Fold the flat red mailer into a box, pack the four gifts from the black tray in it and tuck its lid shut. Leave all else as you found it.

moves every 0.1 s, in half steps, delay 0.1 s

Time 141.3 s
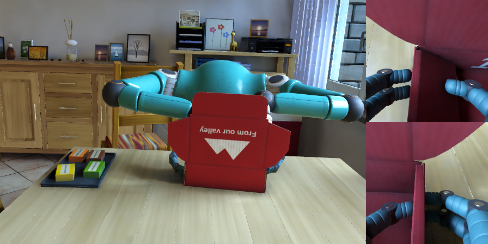C515 R502601486479564426402485514004t500478629i512501631m488499629e442554546 L558596481487578439401496515039t500531630i512475631m488474631e639556527

L507514495t500494499m500503499
L507512495498498497500i500501500
L508512494497498495500m500502500
L507512495497500495500i500502500m500502500
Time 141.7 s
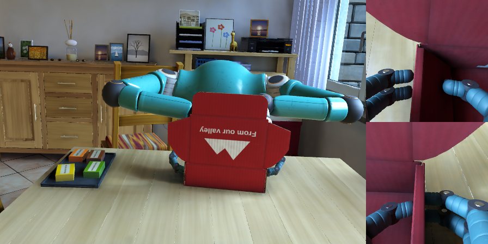C515 R502601486479564426402485514004t500478629i512501631m488499629e442554546 L559598481490577437401500515034t500528629i512476630m488476630e638557527

L507510495t500497500m500502500
Li500502500m500502500
Lt500497500i500502500
R500502497500500500500 L500502497t500497500i500502500m500502500
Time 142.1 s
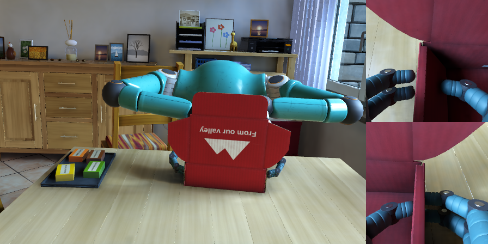C515 R502601486479564426402485514004t500478629i512501631m488499629e442554546 L559599480492576435401502515030t500525628i512478630m488478630e638558527

Lt500496500i500503500m500502500
R499502498 Lt500496499i500503499m500503500
L500500500t500495499i500503499m500503500
Lt500495498i500504499m500504499
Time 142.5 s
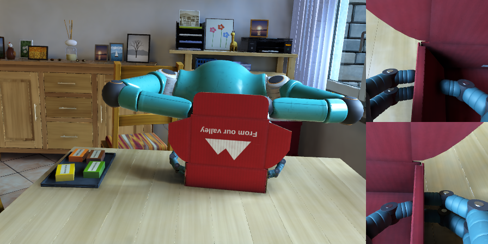C515 R502601486480565427402486514004t500478629i512501631m488498630e442553546 L559599480492576435401502515025t500523629i512481630m488481630e638558527

Lt500494498i500505499m500504499
Lt500494498i500505499m500504499
Lt500494498i500505499m500505499
Lt500493497i500506498m500505498
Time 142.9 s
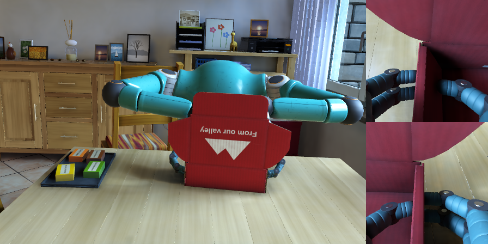C515 R502601486480565427402486515004t500478629i512501631m488499630e442553546 L560599480492576435401502515020t500520628i512483630m488483629e638558527

Lt500493497i500507498m500506498
L503504500498500497500t500492497m500506498
L506508498495500493500i500508497m500507497
L508510497495500493500t500491496m500508497
